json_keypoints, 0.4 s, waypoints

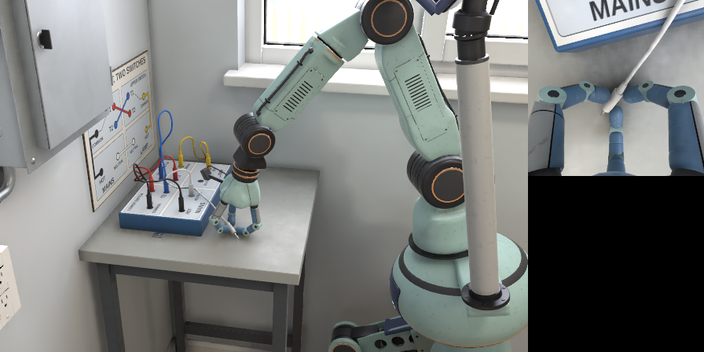R 423 80 807, 22 -6 -97, -67 -73 -11, 18, tips 0 -17 133, 15 9 133, -15 9 133. Base. Camera 167 1156 1465, 15 -89 -43, -99 -17 1
{"arm": {"points": [396.7, 87.3, 924.0, 436.4, 94.1, 809.3, 410.4, 66.0, 805.2], "thumb": [0.0, -16.7, 132.9], "index": [15.2, 8.6, 132.9], "middle": [-15.0, 9.0, 132.7]}, "base": [0.0, 0.0, 0.000]}

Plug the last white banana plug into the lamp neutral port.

{"arm": {"points": [397.0, 87.9, 925.0, 434.7, 93.4, 809.9, 411.4, 68.1, 806.2], "thumb": [0.0, -17.7, 132.9], "index": [14.3, 7.8, 132.6], "middle": [-8.5, 5.2, 132.2]}}
